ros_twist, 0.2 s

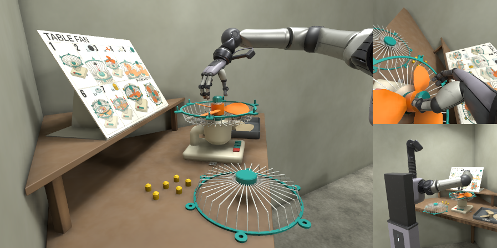R 494 -221 977, 0 0 -100, 57 82 0, 57, tips 29 3 103, 20 73 105, 5 73 105, -8 34 55. Base. Camera 349 541 1096, 30 -92 -27, -95 -30 -4

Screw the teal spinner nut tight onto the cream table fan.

twist: {linear: {x: -0.023, y: -0.032, z: -0.009}, angular: {x: 0.00, y: 0.00, z: 0.00}}
gripper: {position: 0.057}
thumb: {thumb_x: -0.022, thumb_y: 0.004, thumb_z: 0.001}
index: {index_x: 0.000, index_y: 0.000, index_z: 0.000}
middle: {middle_x: 0.000, middle_y: 0.000, middle_z: 0.000}
ring: {ring_x: 0.000, ring_y: 0.000, ring_z: 0.000}
cmd_vel: {linear: {x: 0.000, y: 0.000}, angular: {z: 0.00}}
